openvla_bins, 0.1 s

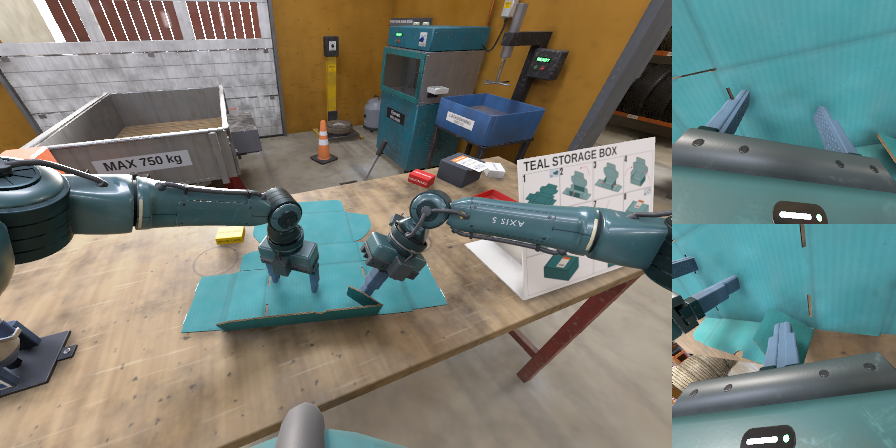R 61 134 532, -48 77 42, 86 32 39, 0. L -93 131 598, 2 75 66, 95 18 -24, 86. Base. Head -6 38. Camera 486, 0 -79 -61

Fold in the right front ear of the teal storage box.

125 133 125 128 128 128 0 128 128 128 128 128 128 199 128 128 128 128 128
